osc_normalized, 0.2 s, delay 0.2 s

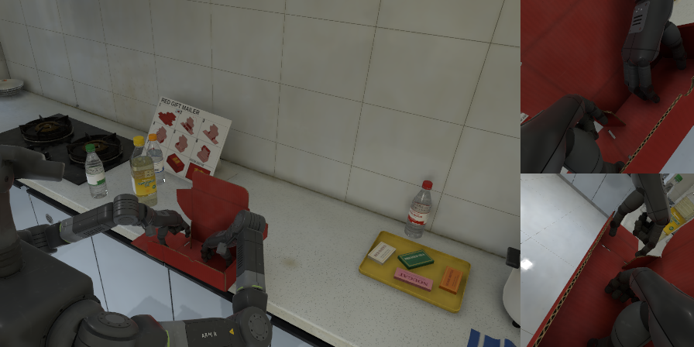R 551 -100 817, 1 1 -100, 7 100 1, 70, tips 15 5 124, 21 90 125, 4 88 125, -12 90 122, -28 92 108. L 541 49 851, 18 -7 -98, -91 37 -19, 40, tips 15 -9 124, 15 -85 125, 6 -44 74, -10 -40 66, -21 -39 60. Base. Camera -220 -642 1702, 76 40 -51, 49 -87 4

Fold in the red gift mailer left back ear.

[0.000, 0.000, 0.000, 0.000, 0.000, 0.000, -0.12, 0.000, 0.000, 0.000, 0.000, 0.000, 0.000, 0.003, 0.006, 0.002, 0.000, 0.000, 0.000, 0.000, 0.000, 0.000, -0.002, 0.000, 0.001, 0.000, -0.001, -0.006, 0.16, 0.000, 0.000, 0.000, 0.000, 0.000, 0.000, 0.000, 0.000, 0.000, 0.000, 0.000, 0.000, 0.000, 0.000, 0.000, 0.000, 0.000, 0.000]
